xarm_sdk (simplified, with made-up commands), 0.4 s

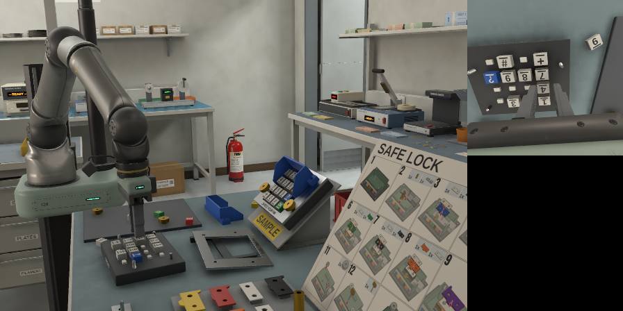R 622 201 57, 0 0 -100, -99 -13 0, 26. Base. Camera 1634 119 428, -94 28 -21, 29 96 -3
arm.set_servo_cartesian([622.4, 201.3, 57.1, -180.0, 0.1, -82.7])
arm.set_gripper_position(201)
base.move(0.0, 0.0, 0.0)

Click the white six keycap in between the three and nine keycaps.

arm.set_servo_cartesian([569.4, 152.0, 70.5, -179.8, 0.0, -64.3])
arm.set_gripper_position(232)
base.move(0.0, 0.1, 0.0)
